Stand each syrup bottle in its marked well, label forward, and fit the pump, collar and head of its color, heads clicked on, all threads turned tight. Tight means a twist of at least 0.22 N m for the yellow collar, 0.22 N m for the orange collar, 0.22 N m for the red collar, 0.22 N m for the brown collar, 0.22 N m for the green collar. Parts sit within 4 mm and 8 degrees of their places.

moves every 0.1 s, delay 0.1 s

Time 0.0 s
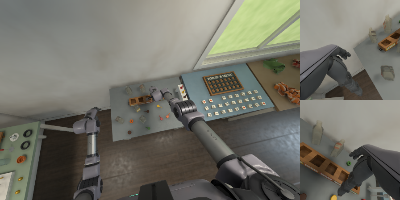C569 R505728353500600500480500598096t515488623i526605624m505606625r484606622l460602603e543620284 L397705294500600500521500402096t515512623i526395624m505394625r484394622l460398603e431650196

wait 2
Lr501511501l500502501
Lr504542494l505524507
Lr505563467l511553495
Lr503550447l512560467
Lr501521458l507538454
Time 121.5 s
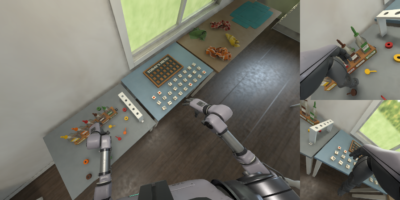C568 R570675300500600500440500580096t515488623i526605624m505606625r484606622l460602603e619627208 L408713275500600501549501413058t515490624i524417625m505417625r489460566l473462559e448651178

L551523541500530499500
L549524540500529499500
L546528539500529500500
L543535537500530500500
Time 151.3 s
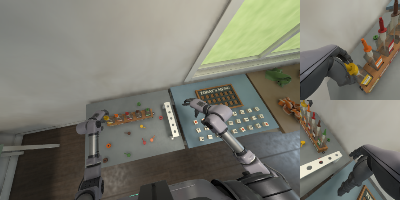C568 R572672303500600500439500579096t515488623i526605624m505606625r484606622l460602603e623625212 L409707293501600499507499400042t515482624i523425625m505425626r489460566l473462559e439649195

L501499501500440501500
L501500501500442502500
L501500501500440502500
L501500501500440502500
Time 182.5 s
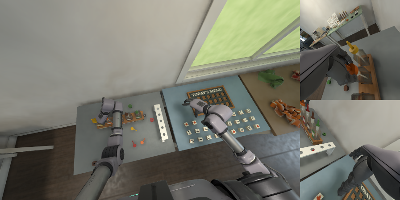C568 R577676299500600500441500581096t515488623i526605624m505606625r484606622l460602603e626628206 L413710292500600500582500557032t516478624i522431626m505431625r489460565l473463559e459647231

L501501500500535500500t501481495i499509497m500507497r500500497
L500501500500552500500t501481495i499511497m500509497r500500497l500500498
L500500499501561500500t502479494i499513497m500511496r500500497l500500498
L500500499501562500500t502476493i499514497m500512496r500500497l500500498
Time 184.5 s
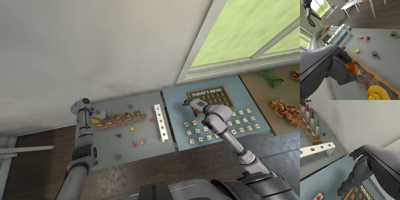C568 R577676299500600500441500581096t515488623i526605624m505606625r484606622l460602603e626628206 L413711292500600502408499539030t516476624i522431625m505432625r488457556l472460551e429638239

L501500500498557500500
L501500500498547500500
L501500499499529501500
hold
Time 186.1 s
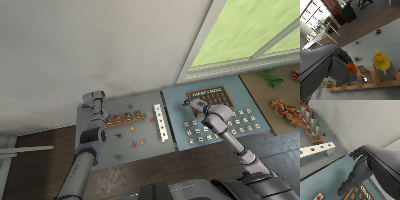C568 R577676299500600500441500581096t515488623i526605624m505606625r484606622l460602603e626628206 L414711292500600500450500587032t516477624i523430626m505431625r488457556l472460551e438631252

L499501500500469500500t500500499i500500499m500499500
L500501500500453500500t500501500i500499500m500499500
L499500499500444499500t500504500i500496500m500495500
L500500499501442499500t500504500i500495500m500495500r500502505l500501504
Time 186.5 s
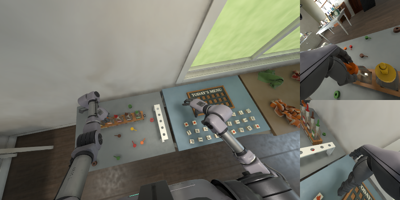C568 R577676299500600500441500581096t515488623i526605624m505606625r484606622l460602603e626628206 L414711292499600500415499553036t516479624i523428626m505429625r488457556l472460551e430636242

L500500499501441499500t500502500r500503506
L501500499501442499500i500499500m500499500r500502508l500501505
L500500499501442499500l500501505
L500500499501441499500i500501500r500500504
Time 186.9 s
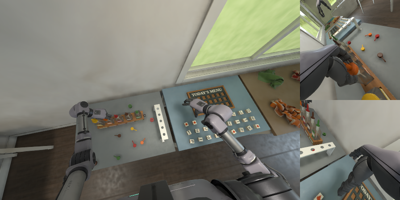C568 R577676299500600500441500581096t515488623i526605624m505606625r484606622l460602603e626628207 L414711293499600500404499474043t515482624i523424625m505425626r489460563l473462556e424645217

L501500499501442500500
L501500500501442500500l500500501
L501500500501441500500
L500500500501441501500
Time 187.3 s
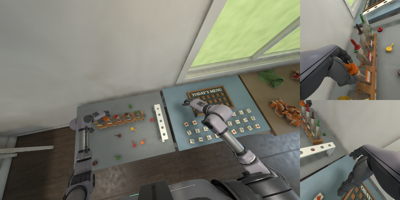C568 R577676299500600500441500581096t515488623i526605624m505606625r484606622l460602603e626628207 L414711292500600499453499412042t515482624i523425625m505425625r489460566l473462559e431650197

L500500500501441501500
L500500500501443501500
L500500500501441502500
L501500500500441502500
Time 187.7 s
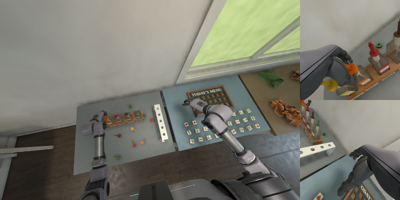C568 R577676299500600500441500581096t515488623i526605624m505606625r484606622l460602603e626628206 L413711292501600499534499406042t515482624i523425625m505425625r489460566l473462559e451654195

L501499501500442502500
L500499501500442502500
L500499501500442501500
L500500501499442501500
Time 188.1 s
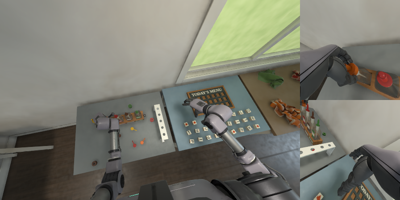C568 R577676299500600500441500581096t515488623i526605624m505606625r484606622l460602603e626628206 L414711292501600500592499461042t515482624i523425625m505425625r489460566l473462559e462653207

L500499501499442501500
L500499501499442501500
L500499500499447501500
L500499499498456500500
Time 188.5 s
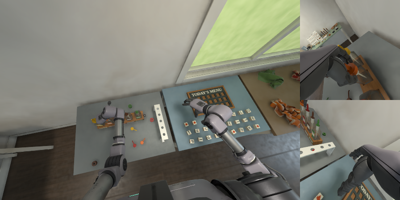C568 R577676299500600500441500581096t515488623i526605624m505606625r484606622l460602603e626628206 L414711292501600501592499539042t515482624i523425625m505425625r489460566l473462559e461648227

L500498499498472500500
L500499500498489500500
L500500499
hold
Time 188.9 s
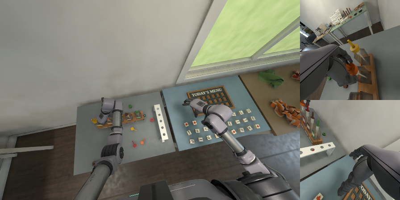C568 R577676299500600500441500581096t515488623i526605624m505606625r484606622l460602603e626628206 L414711292500600500574500567042t515482624i523425625m505425625r489460566l473462559e458645234

hold
hold
L500500500500501500500t500497500i500504500m500504500
Lt500495500i500505500m500505500
L500500500500502500500i499505500m500505500
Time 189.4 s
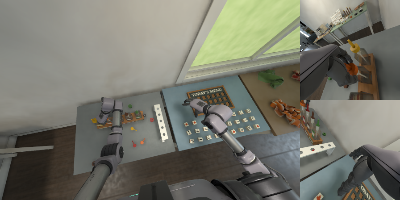C568 R577676299500600500441500581096t515488623i526605624m505606625r484606622l460602603e626628206 L413711292500600499574500567039t516480624i523427625m505427625r489460566l473462559e458645234

L500500500500503500500t499496500i499505500m500505500
L500500500500504500500t499501500i500501500m500506500
L500500500500506500500t501487497i499507498m500506497r500500499l500500499
L501500500500511500500t502472492i499514496m500512495r500500497l500500497
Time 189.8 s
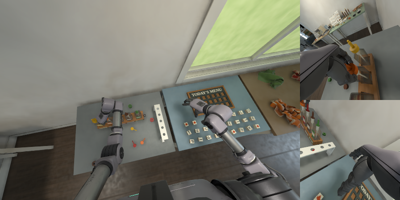C568 R577676299500600500441500581096t515488623i526605624m505606625r484606622l460602603e626628206 L413711292500600499577500563034t515479624i523430626m505432626r489460566l473462559e459646233

L501500500500519500500t503468490i499514496m500512495
L500500500501533500500t502473492i499513497m500511496r500500497
L500501500501547500500t502471491i499516496m500514495r500500497l500500498
L501501499500554500500t503468488i499518495m500516494l500500498
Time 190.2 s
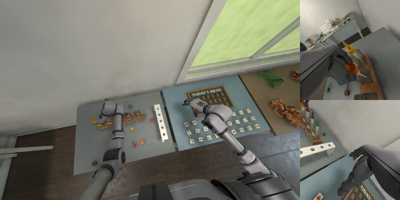C568 R577676299500600500441500581096t515488623i526605624m505606625r484606622l460602603e626628206 L413711292500600500595500532030t515476624i522431625m505432625r489460562l473462556e462650221

L501501500500555500500t504464486i498520494m500517493r500500497l500500498
L501501500501555500500t504463484i498521493m500518492l500499498
L500501500501557500500t504463485r500499497l500499498
L500501500501556500500l500499498
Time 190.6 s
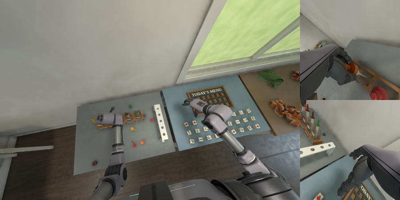C568 R577676299500600500441500581096t515488623i526605624m505606625r484606622l460602603e626628207 L414711292500600499590500457029t515475624i522431625m505432625r489460559l473462554e461654203

L500500500501557500500
L500501499500556499500r500499499l500499498
L500501500500556499500
L500501500500556499500
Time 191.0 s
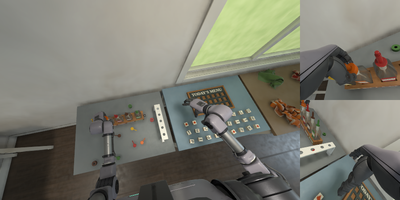C568 R577676299500600500441500581096t515488623i526605624m505606625r484606622l460602603e626628207 L414711292499600499531499405029t515476624i522431625m505432625r488458557l472461551e447653194

L501501500500556499500m500518493r500499499l500499500
L501501500500556498500
L501501500500556498500
L501501500500555498500
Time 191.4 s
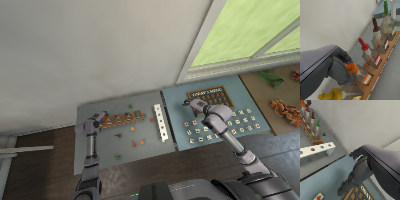C568 R577676299500600500441500581096t515488623i526605624m505606625r484606622l460602603e626628206 L414711292499600500455499411029t515476624i522431625m505432625r488457556l472460551e428649199

L501501500500555499500
L501500500499551499500
L501500500499545499500
L501500500499538499500
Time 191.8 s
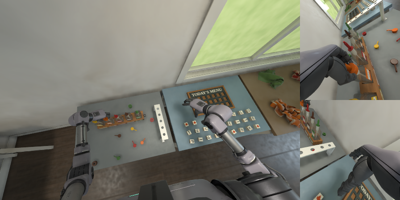C568 R577676299500600500441500581096t515488623i526605624m505606625r484606622l460602603e626628206 L414711292499600501407499464029t515476624i522431625m505432625r488457556l472460551e424645218

L501500500499530499500
L501500500499527499500
L502500500499527500500
L502500500499527500500
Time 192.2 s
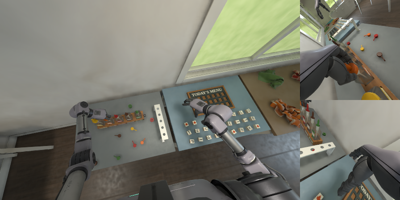C568 R577676299500600500441500581096t515488623i526605624m505606625r484606622l460602603e626628206 L413711292500600501400500507029t516476624i522431625m505433625r488457556l472460551e426641231

L501500500499527500500
L501500499499527500500
L501500499499526500500t498462484m500515493
L500500499500490500500
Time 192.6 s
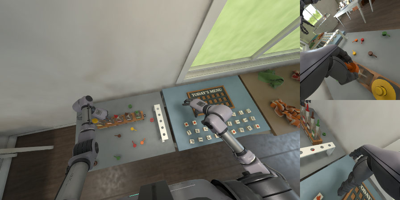C568 R577676299500600500441500581096t515488623i526605624m505606625r484606622l460602603e626628206 L414711292500600501409500542028t522476624i522431625m505435625r488457556l472460551e430636242

Lt495463484m500513494
hold
hold
hold
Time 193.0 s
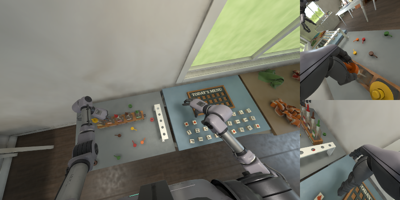C569 R572674299500600500441500581096t515488623i526605624m505606625r484606622l460602603e622627207 L409710292500600501404500529029t516476624i522431625m505433625r488457556l472460551e423637237

hold
hold
Lt499480494i499511497m500508497
L500500500500500500500t500499500i500501500m500501500
L500499500500499500500t500501500i500499500m500499500
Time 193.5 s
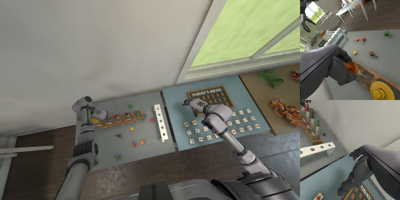C568 R577676299500600500441500581096t515488623i526605624m505606625r484606622l460602603e626628206 L414711292500600501404500529031t517477624i523430625m505433625r488457556l472460551e428638237

L500499500500498500500
L500497500500491500500t500499500i500499500m500499500
L500493500500483500500t500500499i500499500m500499500
L499484499500474500500t500503500i500495500m500495500
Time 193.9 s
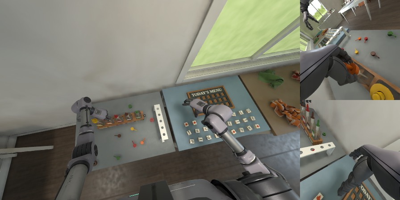C568 R577676299500600500441500581096t515488623i526605624m505606625r484606622l460602603e626628206 L414710292500600501401500517034t517479624i523429626m505431625r488457556l472460551e427640233

L500474500500469500500t499507500i501492500m500492500r500502505l500502504
L500463500500466500500t499509500i501490500m500489500r500501505l500501504
L502457500500467500500t499509500i501491500m500490500r500500506l500501504
L509468498501478499500t499505500r500501505l500501504
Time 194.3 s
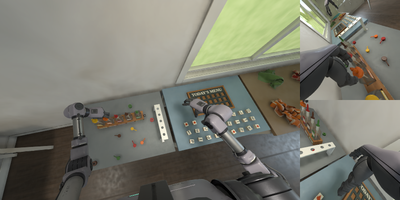C568 R577676299500600500441500581096t515488623i526605624m505606625r484606622l460602603e626628207 L414697292499600500404499472054t516487624i524418626m505420625r488458561l473461555e421644215

L520481497501490499500i500499500r500501505l500501504
L535488495500497499500r500501503l500501503
L544486494500498499500
L538488494
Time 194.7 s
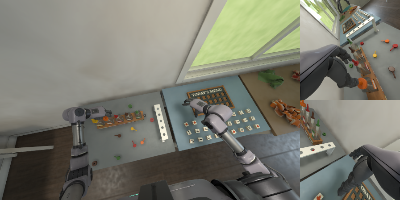C568 R577676299500600500441500581096t515488623i526605624m505606625r484606622l460602603e626628206 L426689290499600501407500463058t515490624i524417626m505417625r489460565l473462559e426648208

L525493496499499500500
L510497499
L504498500
hold
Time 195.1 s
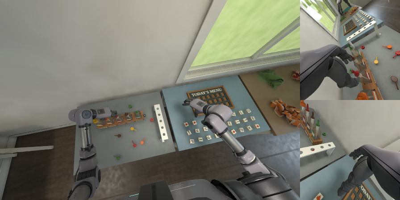C568 R577676299500600500441500581096t515488623i526605624m505606625r484606622l460602603e626628206 L433687289499600500408499462058t515490624i524417626m505417625r489460565l473462559e432650207

hold
B501500500
B508498500
B520495500
B535491500
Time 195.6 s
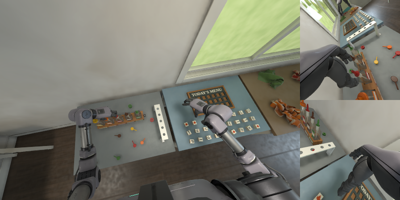C569 R577676300500600500441500581096t515488623i526605624m505606625r484606622l460602603e626628210 L433687290499600500408499462058t515490624i524417626m505417625r489460565l473462559e432650210

B548488500
B558485500
L500500502 B561484499
B559485499
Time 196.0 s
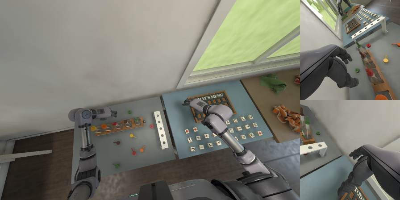C569 R575675305500600500441500581096t515488623i526605624m505606625r484606622l460602603e624628215 L431687296499600501407500462058t515490624i524417626m505417625r489460565l473462559e429649216

L500501498500500500500 B554487500
B545489500
B531492500
B515496500
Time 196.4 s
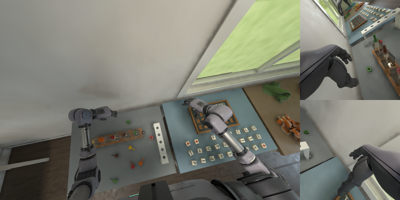C569 R574677302500600500440500580096t515488623i526605624m505606625r484606622l460602603e624630211 L430689291499600501408500461058t515490624i524417626m505417625r489460565l473462559e429651209

hold
hold
hold
hold
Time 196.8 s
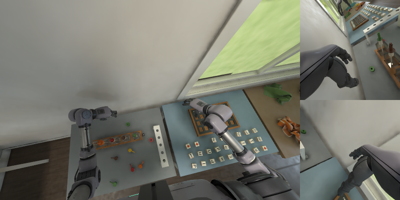C569 R570674297500600500441500580096t515488623i526605624m505606625r484606622l460602603e620626205 L426685287499600500408500461058t515490624i524417626m505417625r489460565l473462559e425647204

hold
hold
L503508500
L507519499500499500500
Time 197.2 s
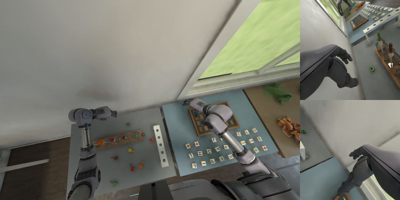C569 R572674301500600500440500580096t515488623i526605624m505606625r484606622l460602603e622626209 L428685290499600501408500461058t515490624i524417626m505417625r489460565l473462559e428648207

L515538497
L520552497500498500500
L523559496500498500500
L523562496500498500500
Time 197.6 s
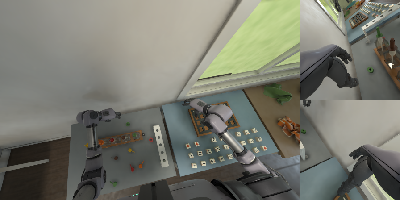C569 R572674301500600500440500580096t515488623i526605624m505606625r484606622l460602603e622626209 L434702289500600500409500459058t515490624i524417626m505417625r489460565l473462559e439650207

L521560497500498500500
L520560497
L519560497501498500500
L517558497501498500500
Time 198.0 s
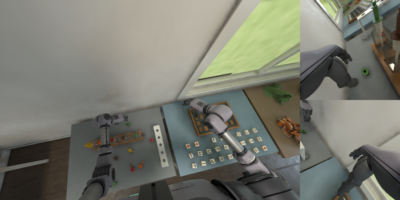C569 R572674301500600500440500580096t515488623i526605624m505606625r484606622l460602603e622626209 L443728287500600500410500457058t515490624i524417626m505417625r489460565l473462559e446651211

L510544499500498501500
L504525500500499501500
L501511499
L500503499
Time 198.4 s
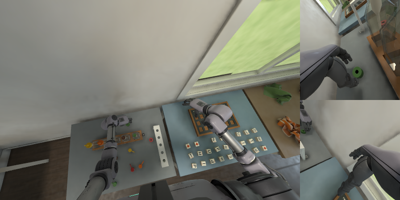C569 R572674301500600500440500580096t515488623i526605624m505606625r484606622l460602603e622626209 L447743287500600500411500455058t515490624i524417626m505417625r489460565l473462559e447649218

hold
hold
L500505500t500498500i500501500m500502500
L500511499t500494500i500505500m500505500
